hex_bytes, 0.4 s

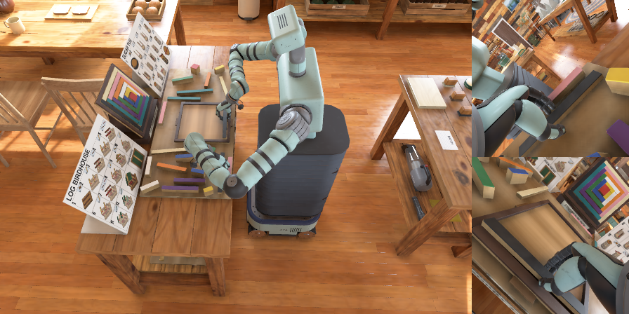R -65 1210 1150, 12 99 -4, -99 12 1, 14, tips 11 25 104, 17 52 106, 3 52 105. L -81 1214 832, 1 100 0, -100 1 4, 30, tips 13 -18 105, 18 -61 105, 3 -61 106. Base. Camera 2048, -1 80 60, 100 1 0

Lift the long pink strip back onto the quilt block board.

800800800800800800FE78008008008008008008008008007F382F846800800800A0D800800800800800800800800800800800800
